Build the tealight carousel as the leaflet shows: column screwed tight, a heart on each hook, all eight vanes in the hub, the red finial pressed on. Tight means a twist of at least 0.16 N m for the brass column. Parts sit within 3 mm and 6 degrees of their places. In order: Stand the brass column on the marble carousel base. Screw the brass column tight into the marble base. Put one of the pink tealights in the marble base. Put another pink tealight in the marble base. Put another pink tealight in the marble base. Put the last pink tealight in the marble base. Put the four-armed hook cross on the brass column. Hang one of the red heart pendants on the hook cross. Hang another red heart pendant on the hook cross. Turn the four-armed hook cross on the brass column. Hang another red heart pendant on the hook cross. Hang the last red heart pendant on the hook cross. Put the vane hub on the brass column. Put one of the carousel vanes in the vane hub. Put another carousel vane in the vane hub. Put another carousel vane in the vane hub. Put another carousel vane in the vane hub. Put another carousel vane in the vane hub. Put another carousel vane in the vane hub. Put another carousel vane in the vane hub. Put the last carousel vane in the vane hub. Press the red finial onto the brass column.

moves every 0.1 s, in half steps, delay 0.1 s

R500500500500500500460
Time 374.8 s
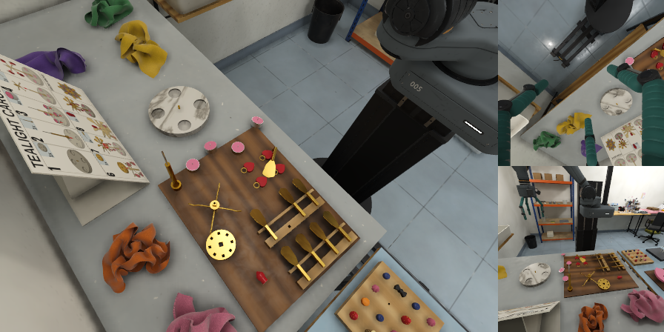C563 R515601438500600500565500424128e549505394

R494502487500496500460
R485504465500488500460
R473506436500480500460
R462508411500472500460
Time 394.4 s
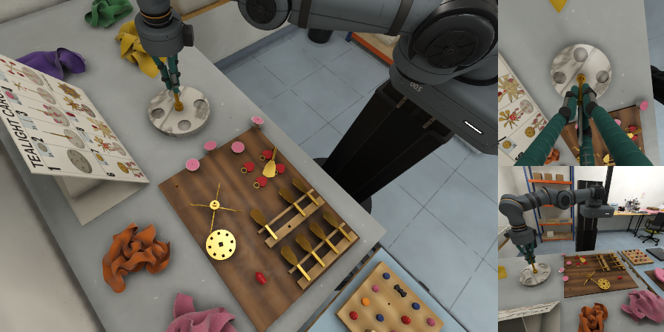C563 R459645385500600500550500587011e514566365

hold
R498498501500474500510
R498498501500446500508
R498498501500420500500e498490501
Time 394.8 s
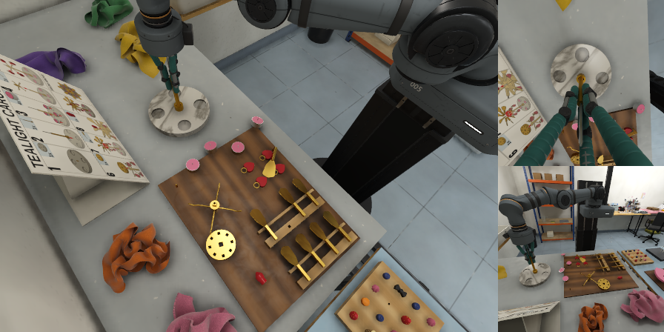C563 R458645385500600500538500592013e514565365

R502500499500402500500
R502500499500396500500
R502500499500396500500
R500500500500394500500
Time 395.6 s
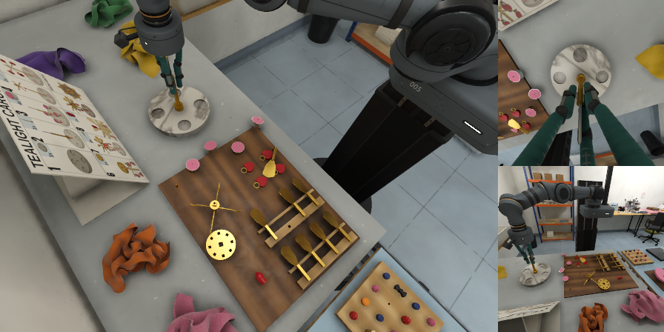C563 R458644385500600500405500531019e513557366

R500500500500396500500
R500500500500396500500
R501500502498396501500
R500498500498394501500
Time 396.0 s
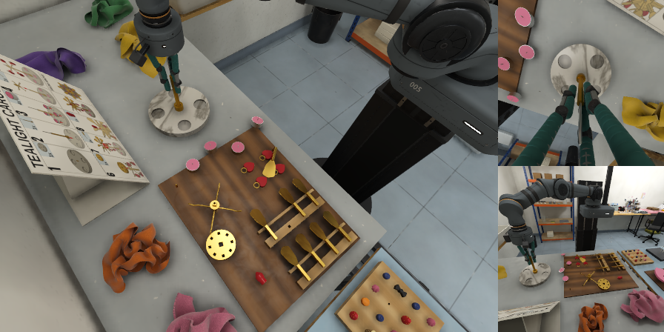C563 R458644385500600500407500462019e512554367

R500500500500394500500e501486502
R500500500500396500500
R500500500500394500500
R500500500500394500500
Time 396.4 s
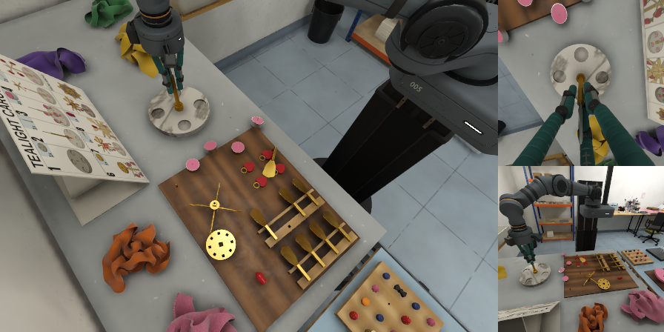C563 R458644385500600500464500407019e511550368

R500500500500394500500
R503500500500396500500
R502498499500396500500
R500500500500394500500
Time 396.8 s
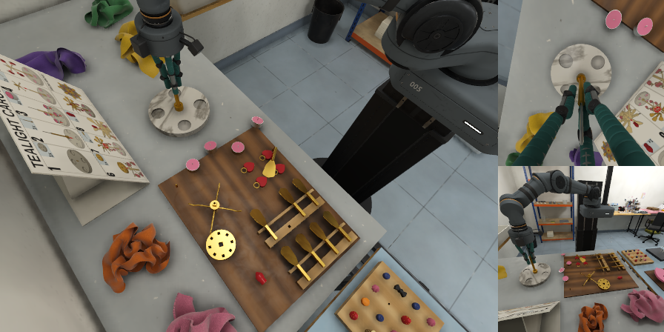C563 R458644385500600500552500415019e510546370

R498500501499396498500
R500500500499396498500
R500500500498394501500e501494504
R502500499498396501500
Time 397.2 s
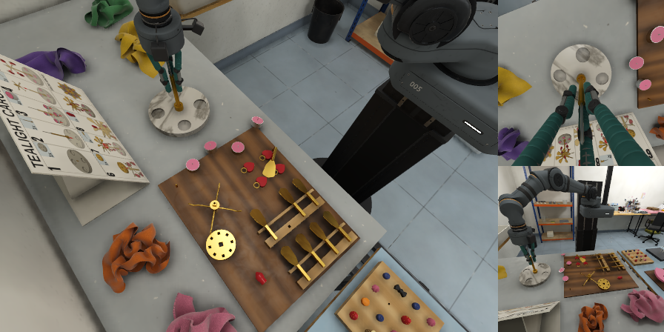C563 R458644385500600500595500469019e510544372

R502500499500398500500
R500500500500414500500
R500500503500442500481
R500500500500490500500
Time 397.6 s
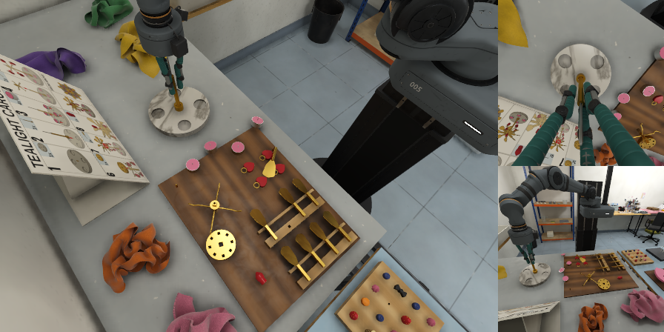C563 R458644385500600500593500536019e510543373

R499500498500538500500
R500500500500576500500
R500500500500598500500
R500498500500606500500
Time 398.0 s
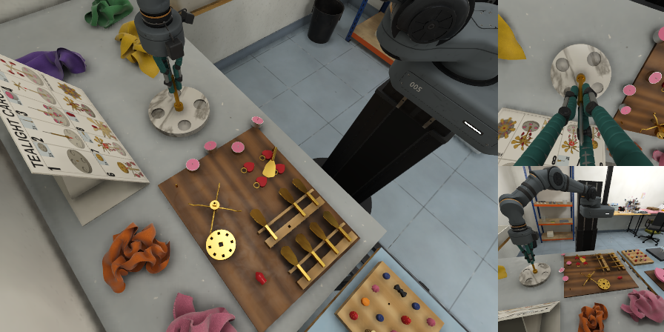C563 R458644385500600500600500502011e510543372

R500498500500606500500
R500498500500606500500
R500498500500604500500
R500498500500604500500
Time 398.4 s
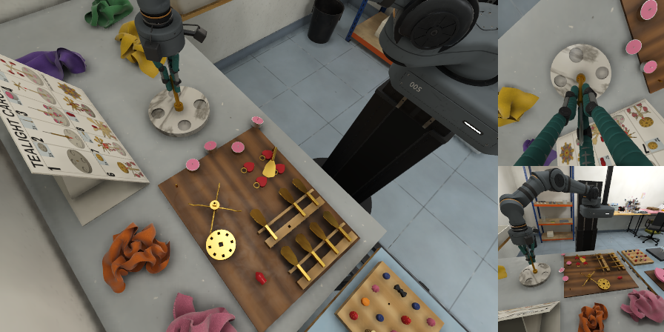C563 R458645385500600500562500422011e510545370

R500498500499604498500e502522493
R500498500499604498500
R500498500500606500500
R500498500502606499500
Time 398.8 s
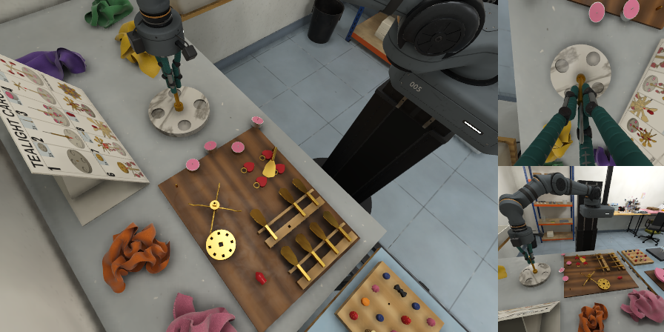C563 R458645385500600499497499400011e511549369

R500498500502604499500
R500498500500606500500
R500498500500606500500
R500498500502604499500
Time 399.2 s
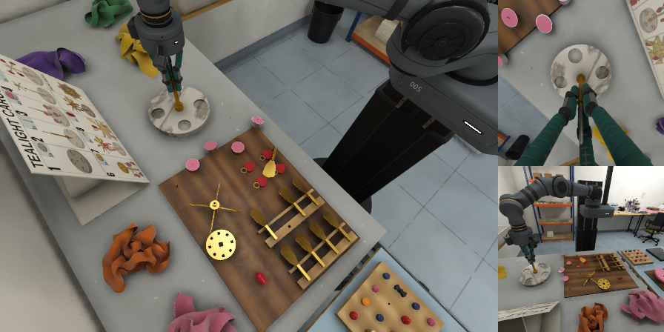C563 R458645385500600499425500433011e512551368

R500498500500604500500
R500498500500604500500e503522495
R500498500500604500500
R498498501500604500500
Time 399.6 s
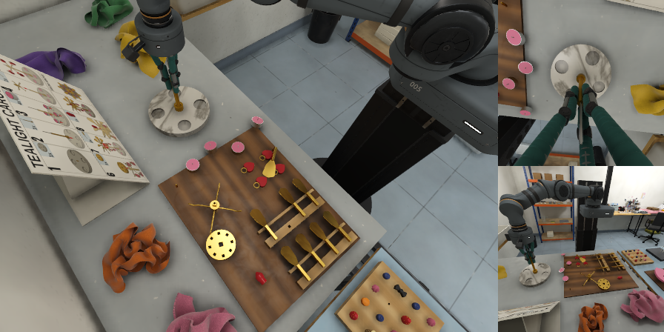C563 R458645385500600500402500517011e513556366

R498498501500606500500
R498498501500606500500
R498498501500606500500
R498498501500604500500
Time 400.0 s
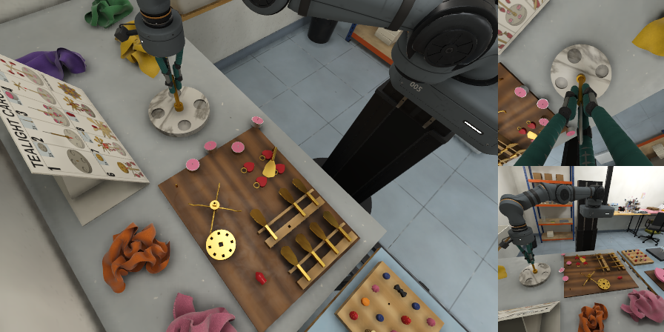C563 R458645385500600500437500577011e513559366

R498498501500606500500e503524500
R498498501500604500500
R498498501500602500500
R498498501500586500500
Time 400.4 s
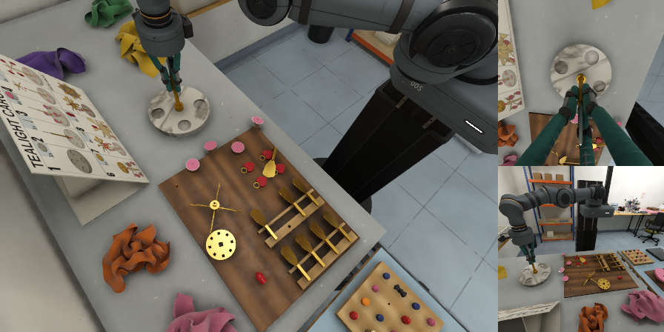C563 R458645385500600500512500599011e514564365

R498498501500562500500
R498498501500534500500
hold
R498498501500502500500
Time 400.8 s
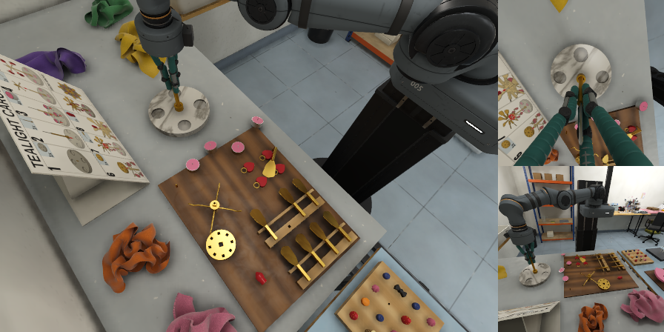C563 R458645385500600500549500587011e514566365

hold
hold
R498498501500474500510
R498498501500446500508
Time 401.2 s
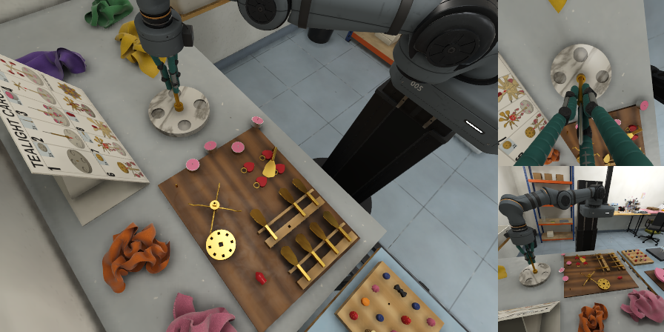C563 R458645385500600500548500588011e514566365

R500498500500420500500e496490501
R502500499500402500500
R502500499500396500500
R500498500500396500500
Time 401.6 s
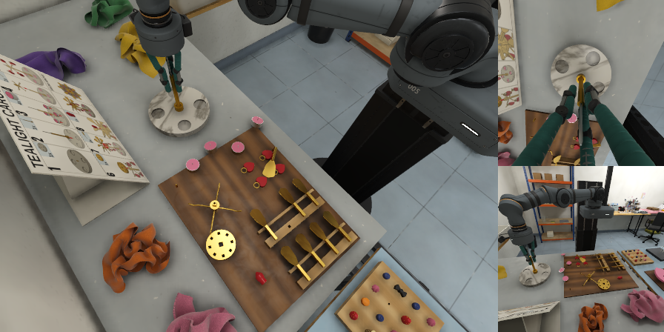C563 R458644385500600500485500599019e514563365

R501500502500396500500
R501502502498396501500
R499500498498394501500e501488502
R500500500500394500500
